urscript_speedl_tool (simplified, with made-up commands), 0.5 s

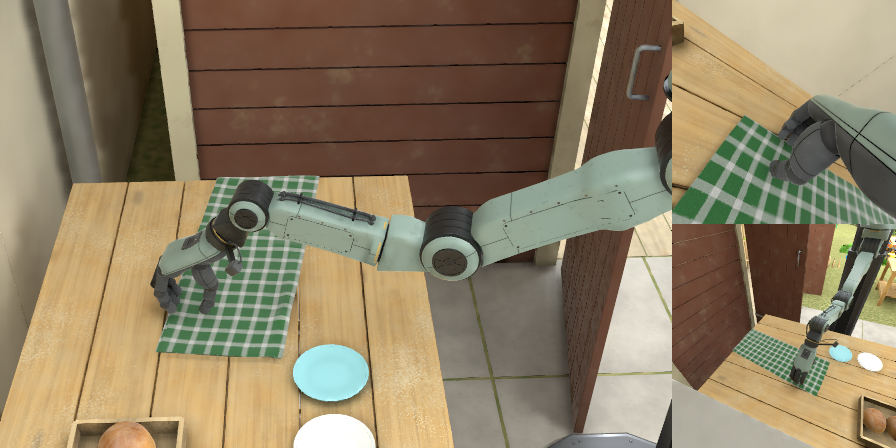R -272 1186 1258, -2 100 1, -99 -2 14, 40, tips 19 27 148, 27 86 150, 5 86 150, -16 87 145. Camera 1225, 0 62 78, 100 0 0

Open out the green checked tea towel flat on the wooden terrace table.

speedl(in_tool([0.028, 0.003, 0.005, 0.03, 0.00, -0.06]), a=5)
rq_move(165)
set_thumb([0.000, 0.000, 0.000])
set_index([0.000, 0.000, 0.000])
set_middle([0.000, 0.000, 0.000])
set_ring([0.000, 0.000, 0.000])
